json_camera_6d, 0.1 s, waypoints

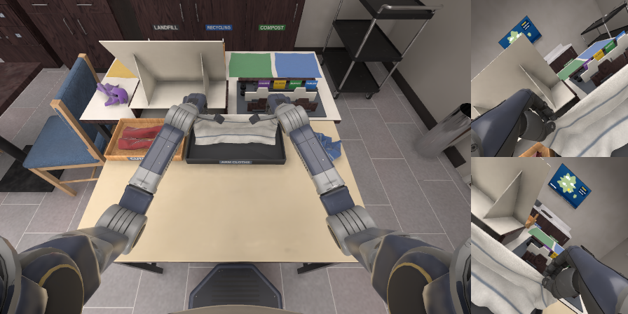R 131 -166 779, -2 20 98, -6 -98 20, 0, tips 16 39 124, 21 52 126, 4 50 125, -13 47 122, -27 49 109. L -122 -167 780, 3 20 98, -7 98 -20, 0, tips 12 -39 124, 22 -52 126, 3 -54 125, -13 -47 122, -28 -49 109. Base. Head 0 56. Camera 706, 0 -56 -83
{"right": {"position": [0.131, -0.166, 0.779], "rotation": [-0.998, 0.057, -0.035, -0.063, -0.978, 0.200], "gripper": 0.000, "thumb": [0.016, 0.039, 0.124], "index": [0.021, 0.052, 0.126], "middle": [0.004, 0.050, 0.125], "ring": [-0.013, 0.047, 0.122], "little": [-0.027, 0.049, 0.109]}, "left": {"position": [-0.122, -0.167, 0.780], "rotation": [0.997, 0.065, -0.040, -0.071, 0.977, -0.199], "gripper": 0.000, "thumb": [0.012, -0.039, 0.124], "index": [0.022, -0.052, 0.126], "middle": [0.003, -0.054, 0.125], "ring": [-0.013, -0.047, 0.122], "little": [-0.028, -0.049, 0.109]}, "base": [0.000, 0.000, 0.000], "head": [0.000, 0.979]}

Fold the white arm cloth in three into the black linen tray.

{"right": {"position": [0.131, -0.176, 0.805], "rotation": [-0.998, 0.056, -0.036, -0.062, -0.977, 0.204], "gripper": 0.001, "thumb": [0.017, 0.055, 0.118], "index": [0.020, 0.043, 0.121], "middle": [0.004, 0.047, 0.123], "ring": [-0.013, 0.047, 0.122], "little": [-0.027, 0.049, 0.109]}, "left": {"position": [-0.122, -0.177, 0.805], "rotation": [0.998, 0.056, -0.036, -0.062, 0.976, -0.209], "gripper": 0.000, "thumb": [0.017, -0.056, 0.117], "index": [0.021, -0.041, 0.122], "middle": [0.004, -0.050, 0.123], "ring": [-0.013, -0.048, 0.122], "little": [-0.028, -0.049, 0.109]}, "base": [0.000, 0.000, 0.000], "head": [-0.011, 0.976]}
